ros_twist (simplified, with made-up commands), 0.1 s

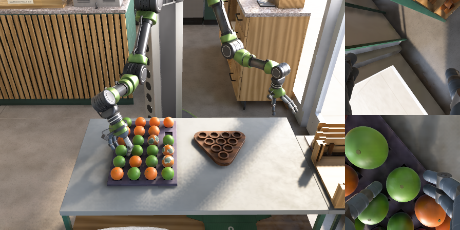R 495 -683 802, 0 0 -100, -97 -26 0, 61, tips 0 -40 145, 12 39 146, -12 39 146. L 687 221 704, 57 0 -82, -82 0 -57, 126, tips 0 75 145, 12 -74 147, -12 -74 147. Camera 1500 -1181 1781, -64 50 -59, 62 79 -1

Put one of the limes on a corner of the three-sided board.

right_twist: {linear: {x: -0.008, y: 0.017, z: 0.005}, angular: {x: 0.00, y: 0.00, z: 0.00}}
right_gripper: {position: 0.061}
right_thumb: {thumb_x: 0.000, thumb_y: 0.000, thumb_z: 0.000}
right_index: {index_x: 0.000, index_y: 0.000, index_z: 0.000}
right_middle: {middle_x: 0.000, middle_y: 0.000, middle_z: 0.000}
left_twist: {linear: {x: 0.000, y: 0.000, z: 0.000}, angular: {x: 0.00, y: 0.00, z: 0.00}}
left_gripper: {position: 0.126}
left_thumb: {thumb_x: 0.000, thumb_y: 0.000, thumb_z: 0.000}
left_index: {index_x: 0.000, index_y: 0.000, index_z: 0.000}
left_middle: {middle_x: 0.000, middle_y: 0.000, middle_z: 0.000}
